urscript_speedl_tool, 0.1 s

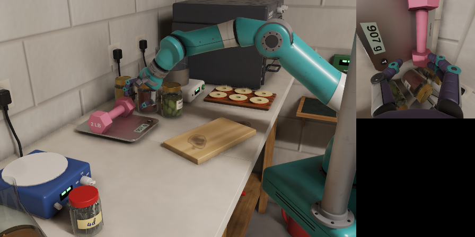R -138 375 1014, -58 77 26, -71 -63 31, 47, tips 0 -32 122, 10 29 123, -10 29 123. Camera 1372, 0 40 92, 100 1 0

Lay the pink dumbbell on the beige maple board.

speedl(in_tool([0.095, 0.106, 0.037, -0.22, -0.04, -0.02]), a=5)
rq_move(143)
set_thumb([0.000, 0.000, 0.000])
set_index([0.000, 0.000, 0.000])
set_middle([0.000, 0.000, 0.000])
